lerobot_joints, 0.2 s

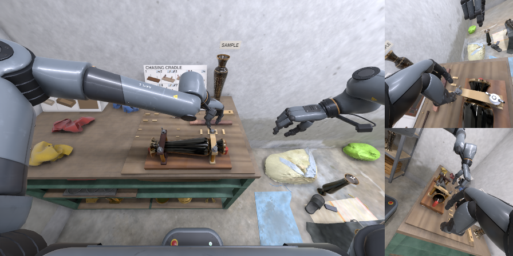R joints 68 107 -75 103 157 -67 -85, 463 -352 221, 5 24 -97, 17 95 24, 20, tips 17 21 124, 26 72 125, 6 44 75, -13 41 66. L joints 103 49 -97 115 73 -40 52, 524 -87 213, -2 0 -100, -65 76 1, 13, tips 17 -26 124, 25 -67 125, 6 -44 75, -13 -40 67. Torso joints 627. Base. Head 0 47. Camera 130 0 602, 68 0 -73, 0 -100 0
{"right_j1.pos": 68.2, "right_j2.pos": 107.4, "right_j3.pos": -75.0, "right_j4.pos": 103.4, "right_j5.pos": 157.5, "right_j6.pos": -66.9, "right_j7.pos": -85.0, "right_grip.pos": 21, "right_thumb_x.pos": 16.9, "right_thumb_y.pos": 21.0, "right_thumb_z.pos": 123.9, "right_index_x.pos": 25.8, "right_index_y.pos": 71.7, "right_index_z.pos": 125.0, "right_middle_x.pos": 5.6, "right_middle_y.pos": 43.6, "right_middle_z.pos": 74.9, "right_ring_x.pos": -13.2, "right_ring_y.pos": 40.7, "right_ring_z.pos": 66.2, "left_j1.pos": 102.7, "left_j2.pos": 48.6, "left_j3.pos": -97.3, "left_j4.pos": 115.4, "left_j5.pos": 72.6, "left_j6.pos": -39.6, "left_j7.pos": 51.7, "left_grip.pos": 13, "left_thumb_x.pos": 16.7, "left_thumb_y.pos": -25.7, "left_thumb_z.pos": 123.9, "left_index_x.pos": 25.3, "left_index_y.pos": -66.5, "left_index_z.pos": 125.1, "left_middle_x.pos": 5.6, "left_middle_y.pos": -43.5, "left_middle_z.pos": 74.8, "left_ring_x.pos": -13.1, "left_ring_y.pos": -40.5, "left_ring_z.pos": 66.6, "t1.pos": 627.2, "forward.pos": 0.0, "left.pos": 0.0, "turn_left.pos": 0.0, "pan.pos": 0.1, "tilt.pos": 47.1}

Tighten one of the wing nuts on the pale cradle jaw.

{"right_j1.pos": 68.2, "right_j2.pos": 107.6, "right_j3.pos": -75.0, "right_j4.pos": 103.6, "right_j5.pos": 157.5, "right_j6.pos": -66.9, "right_j7.pos": -85.0, "right_grip.pos": 21, "right_thumb_x.pos": 16.8, "right_thumb_y.pos": 21.1, "right_thumb_z.pos": 123.9, "right_index_x.pos": 26.0, "right_index_y.pos": 72.4, "right_index_z.pos": 124.7, "right_middle_x.pos": 5.6, "right_middle_y.pos": 43.7, "right_middle_z.pos": 74.4, "right_ring_x.pos": -13.2, "right_ring_y.pos": 40.7, "right_ring_z.pos": 66.3, "left_j1.pos": 102.5, "left_j2.pos": 45.5, "left_j3.pos": -97.2, "left_j4.pos": 117.0, "left_j5.pos": 61.0, "left_j6.pos": -51.7, "left_j7.pos": 78.4, "left_grip.pos": 13, "left_thumb_x.pos": 16.1, "left_thumb_y.pos": -25.7, "left_thumb_z.pos": 124.0, "left_index_x.pos": 25.0, "left_index_y.pos": -66.6, "left_index_z.pos": 125.1, "left_middle_x.pos": 5.6, "left_middle_y.pos": -43.5, "left_middle_z.pos": 74.9, "left_ring_x.pos": -13.2, "left_ring_y.pos": -40.5, "left_ring_z.pos": 67.1, "t1.pos": 627.3, "forward.pos": 0.0, "left.pos": 0.0, "turn_left.pos": 0.0, "pan.pos": 0.1, "tilt.pos": 47.1}
